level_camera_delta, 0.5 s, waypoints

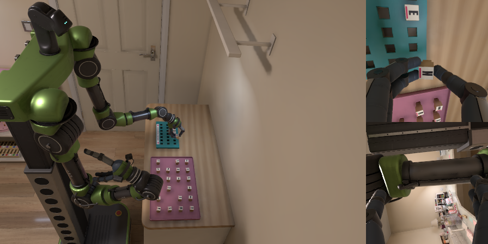R -257 829 602, -97 11 22, 10 99 -3, 126, tips 0 -75 146, 12 74 147, -12 74 147. L 88 1320 1247, 25 97 0, 97 -25 -1, 17, tips 0 17 144, 12 -18 146, -12 -17 146. Base. Camera 1410, 7 69 72, 100 -10 0

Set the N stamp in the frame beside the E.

R500500500 L485532549499491533485t500490496i500509498m500509497 B500501500
